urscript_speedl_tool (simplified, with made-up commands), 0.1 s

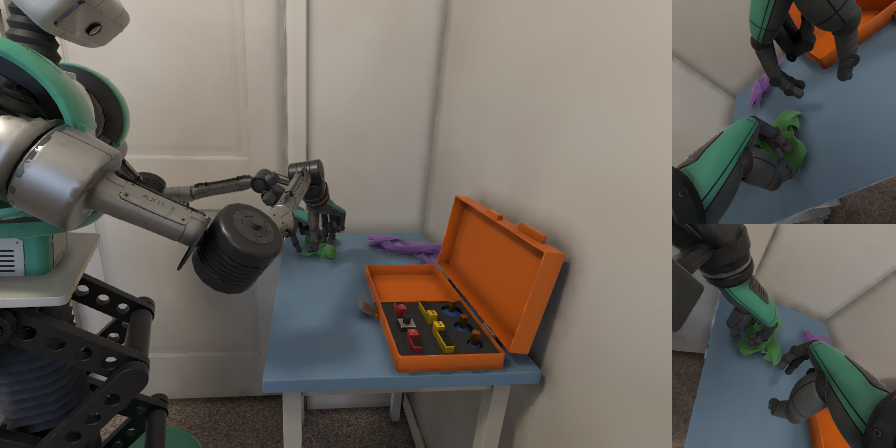R -27 339 882, 0 100 -1, 43 1 90, 45, tips 15 17 124, 24 77 125, 7 77 125, -10 41 66, -22 39 60. L -80 397 984, 4 100 0, -99 4 -13, 15, tips 15 -32 124, 24 -61 126, 6 -62 125, -10 -41 63, -22 -40 57. Base. Camera 1175, 1 31 95, 100 -3 0

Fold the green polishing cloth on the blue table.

right: speedl(in_tool([0.000, 0.000, 0.000, 0.00, 0.00, 0.00]), a=5)
right: rq_move(136)
right: set_thumb([0.000, 0.000, 0.000])
right: set_index([0.000, 0.000, 0.000])
right: set_middle([0.000, 0.000, 0.000])
right: set_ring([0.000, 0.000, 0.000])
right: set_little([0.000, 0.000, 0.000])
left: speedl(in_tool([0.001, 0.011, -0.034, 0.00, 0.00, 0.00]), a=5)
left: rq_move(183)
left: set_thumb([0.000, 0.000, 0.000])
left: set_index([0.000, 0.000, 0.000])
left: set_middle([0.000, 0.000, 0.000])
left: set_ring([0.000, 0.000, 0.013])
left: set_little([0.000, 0.000, 0.000])
set_base([0.000, 0.000, 0.00])
